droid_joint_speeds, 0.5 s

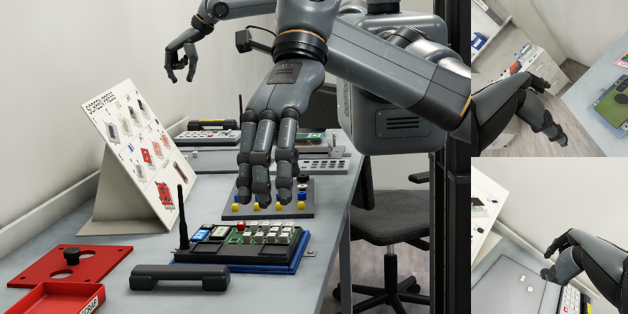R joints 82 123 -83 113 97 -51 22, 497 -534 242, 1 2 -100, 98 -18 1, 11, tips 17 27 123, 25 66 125, 6 44 75, -13 40 67. L joints -42 61 64 134 53 -105 61, 283 597 248, -1 2 -100, -39 -92 -1, 96, tips 17 13 122, 29 -106 123, 6 -107 125, -18 -107 121. Torso joints 637. Base. Camera 297 1381 460, 4 -97 -23, -100 -2 -6

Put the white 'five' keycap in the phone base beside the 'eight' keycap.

[-0.20, 0.02, -0.19, -0.13, -0.09, 0.33, 0.01, 0.88, 0.000, 0.000, 0.000, 0.000, 0.000, 0.000, 0.000, 0.000, 0.000, 0.000, 0.000, 0.000, 0.00, 0.00, 0.00, 0.00, 0.00, 0.00, 0.00, 0.00, 0.000, 0.000, 0.000, 0.000, 0.000, 0.000, 0.000, 0.000, 0.000, 0.000, 0.000, 0.000, 0.000, 0.000, 0.000, 0.000]
